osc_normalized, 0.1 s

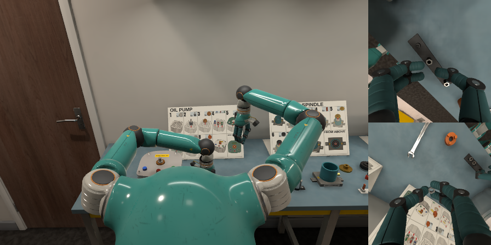R 531 -256 205, 1 -1 -100, -67 74 -1, 2, tips 0 -10 146, 12 10 147, -12 9 146. L 375 -78 39, 0 0 -100, 78 -62 0, 18, tips 0 18 129, 12 -17 131, -12 -17 131. Base. Camera -464 -48 828, 89 6 -46, 3 -100 -6

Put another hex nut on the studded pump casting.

[0.000, 0.000, 0.000, 0.000, 0.000, 0.000, 1.00, 0.000, 0.000, 0.000, 0.000, 0.000, 0.000, 0.000, 0.000, 0.000, 0.017, 0.008, -0.044, -0.001, 0.014, 0.028, 0.72, 0.000, 0.000, 0.000, 0.000, 0.000, 0.000, 0.000, 0.000, 0.000, 0.000, 0.000, 0.000]
